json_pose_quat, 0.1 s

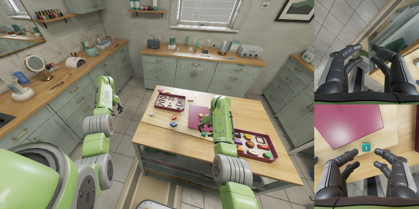R 600 -180 80, 0 0 -100, -34 -94 0, 37, tips 18 -27 147, 18 26 147, -18 26 146, -18 -26 146. L 585 460 101, -1 -1 -100, 69 -72 0, 22, tips 18 19 147, 18 -19 146, -18 -19 147, -18 19 147. Base. Head 15 45. Camera 114 23 749, 68 18 -71, 26 -97 0
{"right": {"position": [0.600, -0.180, 0.080], "rotation": [0.001, 0.985, -0.175, -0.001], "gripper": 0.037, "thumb": [0.018, -0.027, 0.147], "index": [0.018, 0.026, 0.147], "middle": [-0.018, 0.026, 0.146], "ring": [-0.018, -0.026, 0.146]}, "left": {"position": [0.585, 0.460, 0.101], "rotation": [0.002, 0.928, 0.372, -0.004], "gripper": 0.022, "thumb": [0.018, 0.019, 0.147], "index": [0.018, -0.019, 0.146], "middle": [-0.018, -0.019, 0.147], "ring": [-0.018, 0.019, 0.147]}, "base": [0.000, 0.000, 0.000], "head": [0.261, 0.786]}

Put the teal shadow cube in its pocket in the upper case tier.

{"right": {"position": [0.600, -0.181, 0.064], "rotation": [0.001, 0.985, -0.175, 0.000], "ring": [-0.018, -0.027, 0.146]}, "left": {"position": [0.585, 0.459, 0.101], "rotation": [0.002, 0.928, 0.371, -0.004], "ring": [-0.018, 0.018, 0.146]}}
